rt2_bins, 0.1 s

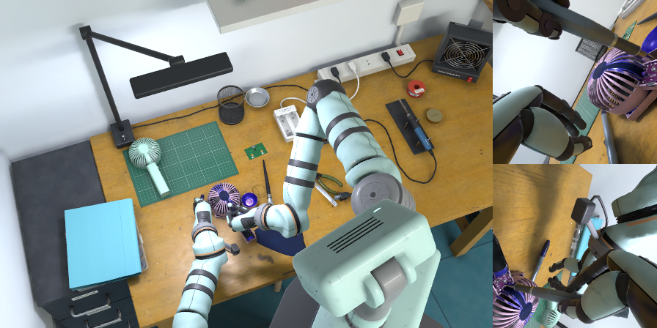R 379 -235 128, 61 -53 -59, 58 80 -13, 1, tips 12 29 105, 15 49 106, 5 37 53. L 479 -217 53, 42 -23 -88, -43 81 -41, 9, tips 12 -29 104, 17 -50 105, 4 -50 105. Camera 103 288 1460, 20 -43 -88, -91 -42 0

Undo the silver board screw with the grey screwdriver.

0 128 128 128 128 127 124 255 128 126 128 128 130 128 128 128 128 128 128 128 128 128 128 228 128 128 128 128 128 128 128 128 128
